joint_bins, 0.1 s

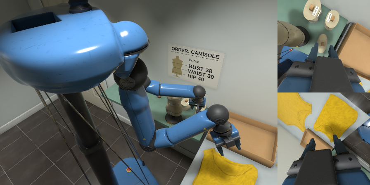R joints 40 0 131 0 -109 76, 376 -465 1107, 29 -24 -93, -84 40 -36, 62. L joints -43 38 49 -25 -83 83, 573 -114 975, 34 26 -91, 61 -79 0, 37. Torso joints 831. Base. Camera -121 -649 1778, 36 70 -61, 84 -53 -10

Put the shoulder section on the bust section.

128 128 128 128 128 128 169 128 128 126 128 129 129 101 128 128 128 128
